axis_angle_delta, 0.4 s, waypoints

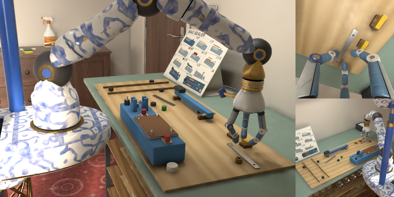R 567 -247 66, -2 1 -100, 100 -8 -2, 34, tips 0 -25 147, 22 13 147, -21 12 147. Base. Camera 13 -951 470, 32 89 -32, 94 -33 2

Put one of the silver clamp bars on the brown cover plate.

position: 0.5 -0.6 -1.0; rotation: -0.33 -0.57 0.76 1.6; gripper: 3.4; thumb: 0.0 0.0 0.0; index: 0.0 0.0 0.0; middle: 0.0 0.0 0.0
base: 0.0 0.0 0.0
